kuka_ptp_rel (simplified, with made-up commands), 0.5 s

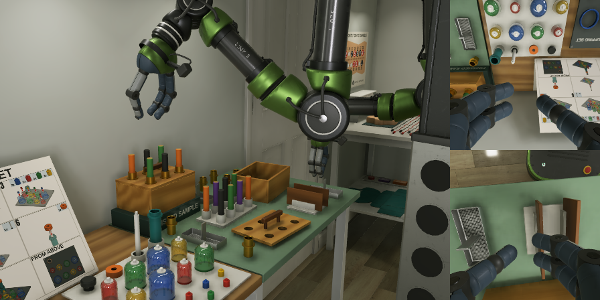R joints -13 -14 100 -40 -87 -86, 369 -220 114, 0 0 -100, -20 98 -1, 16, tips 0 -17 145, 12 16 147, -12 16 147. L joints 32 -6 140 -32 -98 -126, 364 458 394, 27 7 -96, -9 99 5, 24, tips 0 21 146, 12 -20 147, -12 -20 147. Torso joints 831. Base. Camera -428 1023 554, 68 -69 -25, -71 -71 0

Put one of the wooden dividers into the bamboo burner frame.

R: PTP_REL {A1 -0.25, A2 -0.03, A3 0.08, A4 -0.06, A5 -0.20, A6 0.16}
R: GRIP(16.4)
L: PTP_REL {A1 0.33, A2 0.01, A3 -0.09, A4 0.26, A5 0.14, A6 -0.13}
L: GRIP(24.4)
SET_base({forward -6.7, left 30.0, turn_left -0.27})
